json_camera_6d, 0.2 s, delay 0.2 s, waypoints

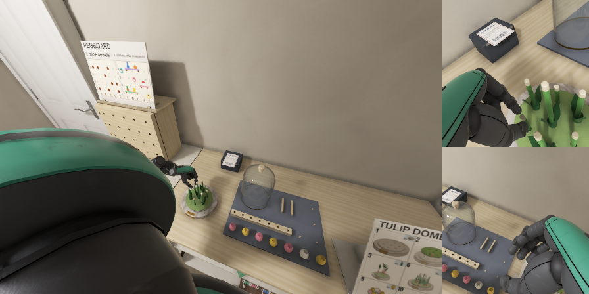R 400 113 238, -40 64 66, 29 -59 75, 30, tips 15 24 125, 21 69 126, 4 70 125, -12 70 122, -28 72 109. L -143 192 755, 26 87 42, -67 48 -57, 5, tips 15 -33 125, 15 -60 125, 7 -45 65, -10 -43 58, -22 -41 52. Base. Head 42 38. Camera 717, 0 -79 -62
{"right": {"position": [0.400, 0.113, 0.238], "rotation": [-0.868, -0.494, -0.046, 0.295, -0.588, 0.753], "gripper": 0.030, "thumb": [0.015, 0.024, 0.125], "index": [0.021, 0.069, 0.126], "middle": [0.004, 0.070, 0.125], "ring": [-0.012, 0.070, 0.122], "little": [-0.028, 0.072, 0.109]}, "left": {"position": [-0.143, 0.192, 0.755], "rotation": [0.692, 0.133, -0.709, -0.672, 0.478, -0.566], "gripper": 0.005, "thumb": [0.015, -0.033, 0.125], "index": [0.015, -0.060, 0.125], "middle": [0.007, -0.045, 0.065], "ring": [-0.010, -0.043, 0.058], "little": [-0.022, -0.041, 0.052]}, "base": [0.000, 0.000, 0.000], "head": [0.733, 0.665]}

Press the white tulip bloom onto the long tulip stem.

{"right": {"position": [0.400, 0.113, 0.238], "rotation": [-0.869, -0.493, -0.046, 0.294, -0.589, 0.753], "gripper": 0.030, "thumb": [0.015, 0.024, 0.125], "index": [0.021, 0.069, 0.126], "middle": [0.004, 0.069, 0.125], "ring": [-0.012, 0.070, 0.122], "little": [-0.028, 0.073, 0.109]}, "left": {"position": [-0.143, 0.192, 0.755], "rotation": [0.692, 0.133, -0.709, -0.672, 0.478, -0.566], "gripper": 0.006, "thumb": [0.015, -0.031, 0.125], "index": [0.016, -0.061, 0.125], "middle": [0.007, -0.044, 0.069], "ring": [-0.010, -0.041, 0.061], "little": [-0.021, -0.039, 0.057]}, "base": [0.000, 0.000, 0.000], "head": [0.732, 0.665]}
